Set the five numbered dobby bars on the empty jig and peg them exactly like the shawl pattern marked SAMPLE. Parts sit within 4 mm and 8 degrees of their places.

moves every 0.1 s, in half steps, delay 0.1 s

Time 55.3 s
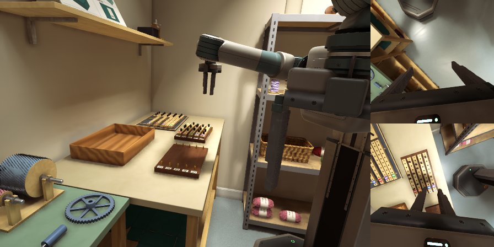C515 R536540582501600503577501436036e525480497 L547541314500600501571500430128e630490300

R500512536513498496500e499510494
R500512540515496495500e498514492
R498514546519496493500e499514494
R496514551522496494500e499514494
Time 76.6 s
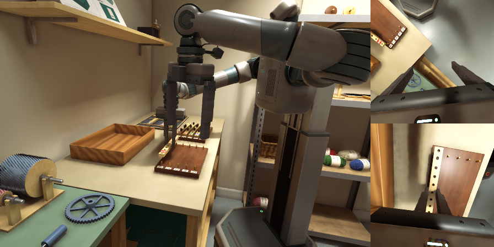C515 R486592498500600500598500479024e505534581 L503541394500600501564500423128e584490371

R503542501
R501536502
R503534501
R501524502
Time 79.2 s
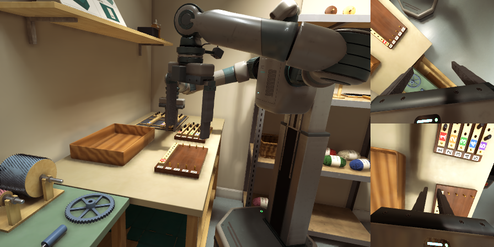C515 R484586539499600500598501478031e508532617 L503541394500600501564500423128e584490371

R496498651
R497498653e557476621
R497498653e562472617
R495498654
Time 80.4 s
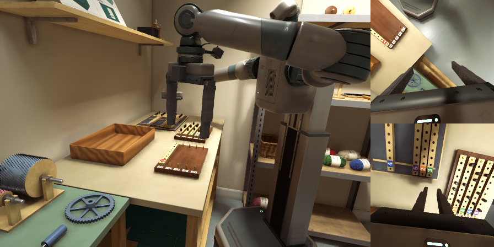C515 R481586610500600500597500477031e539521670 L503541394500600501564500423128e584490371

R495514649
R498524646
R497534640
R497536622
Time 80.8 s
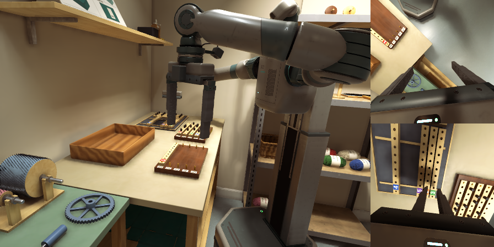C515 R479589634500600500597500477031e550517679 L503541394500600501564500423128e584490371

R497530599
R499522567e513490509
R501510538
hold
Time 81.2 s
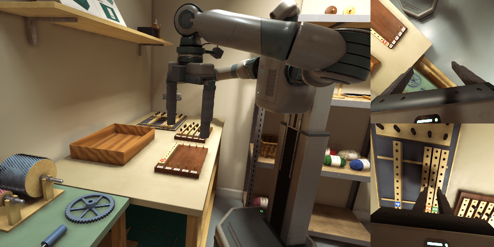C515 R479594649500600500597500477031e556515682 L503541394500600500564500423128e584490371

hold
hold
hold
R498500501503500514500
R496504502506500526500
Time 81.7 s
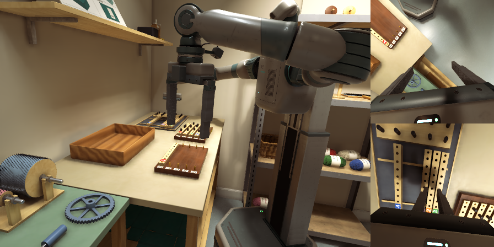C515 R479594650500600500597500477031e557514683 L503541394500600500564500423128e584490371

R496506502510500538500
R497504499509500542500
R496502500510500544500
R496502500510500544500
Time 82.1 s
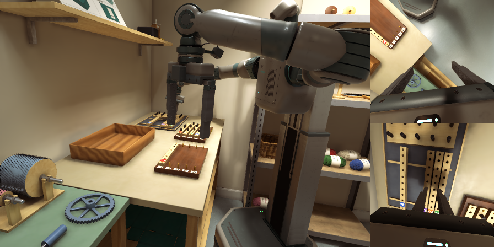C515 R478595651480598505595520478031e563512686 L503541394500600500564500423128e584490371

R497502499510500544500
R497502499509498545500
R499506498508498539500
R499510498507498532500
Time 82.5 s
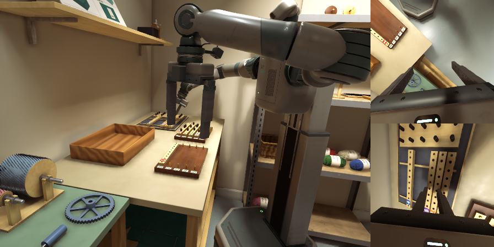C515 R477596651457590511587544479031e571508690 L503541394500600501564500423128e584490371

R501516497503500521500
R501518497
R502514499
hold
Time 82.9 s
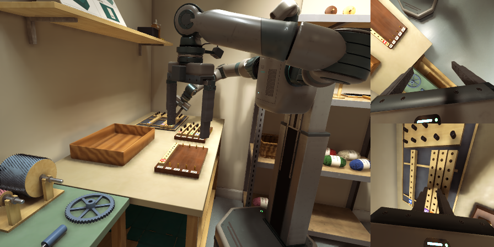C515 R476599651447584512582554481031e574508690 L503541394500600500564500423128e584490371

R508502498
R514502497
R521500497
R521496497500500500500
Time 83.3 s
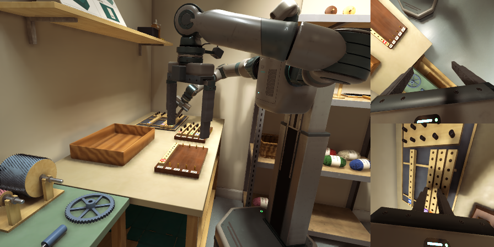C515 R477599650447584512582554481030e574508691 L503541394500600500564500423128e584490371

R516484497
R511474499501500497500
R504478500497500486500
R502488499493500472500
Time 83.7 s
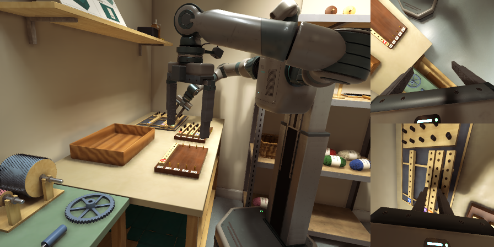C515 R480597650448584512582554481031e576507691 L503541394500600500564500423128e584490371

R500498500490500462500
R502502499490500456500
R504502498489500454500
R505502496488500452500
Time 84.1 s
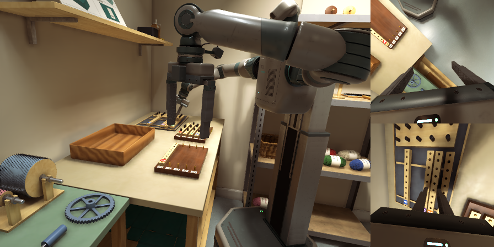C515 R479597651465593509591536479031e572508690 L503541394500600500564500423128e584490371

R505500496488500452500
R504500498488500452500
R504498498489500454500
R504498498489500454500
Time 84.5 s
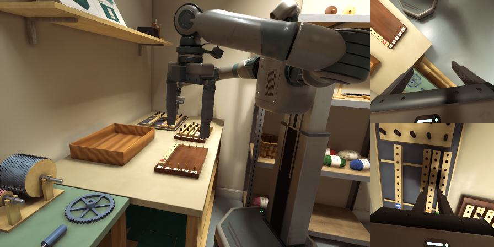C515 R480597650491600502597509477031e563513686 L503541394500600500564500423128e584490371

R504496498489500454500
R504496498489500454500
R504496498489500454500
R504496498489500454500e413524436
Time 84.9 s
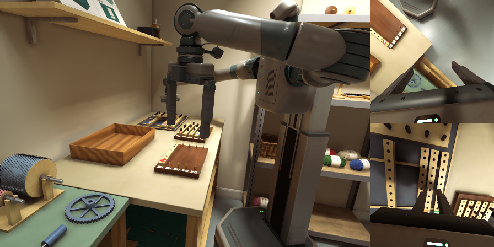C515 R480597650517599496596483477031e551518679 L503541394500600500564500423128e584490371

R504494498489498454500
R504494498489498454500
R503496496491500458500
R503500496493500463500
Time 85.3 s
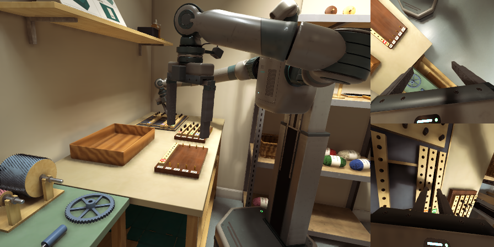C515 R480597650541591490588458480031e538522669 L503541394500600500564500423128e584490371

R504510498497500475500
R502514499
R504514500
R503508501
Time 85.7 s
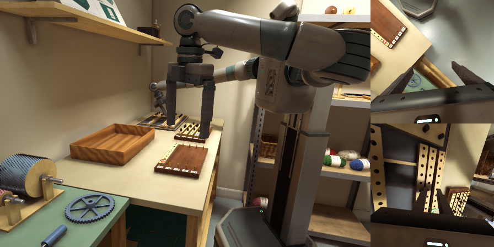C515 R480598650553584487582445481031e529525658 L503541394500600500564500423128e584490371

R496502502
R490502503501500502500
R487502504501500506500
R487504504502500513500
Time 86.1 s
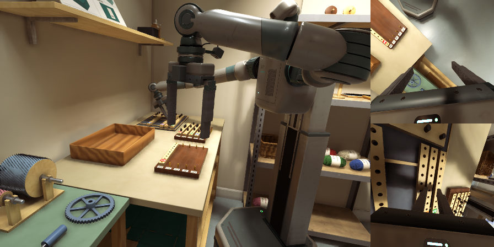C515 R479599650553584488582445481030e527525657 L503541394500600500564500423128e584490371

R491506504505500524500
R499510503509500536500
R504510500510500544500
R506510499511500546500
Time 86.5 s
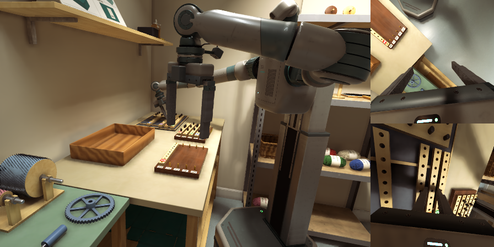C515 R478601651542591491588457479031e532525662 L503541394500600501564500423128e584490371

R505510497510500548500
R504508498510500548500
R505508496509500547500
R505506497508500543500
